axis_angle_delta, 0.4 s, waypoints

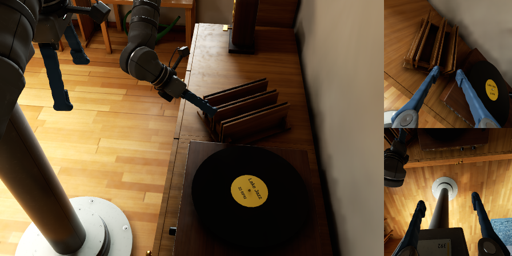R 327 -94 418, 0 0 -100, 9 -100 0, 124. L 584 135 148, 72 10 -69, 46 -81 36, 45. Camera 618 -581 850, -7 67 -74, 99 11 0

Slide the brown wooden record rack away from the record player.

right position: 0.0 0.0 0.0
left position: 3.1 4.9 -2.2; rotation: 0.93 0.37 0.01 21.3
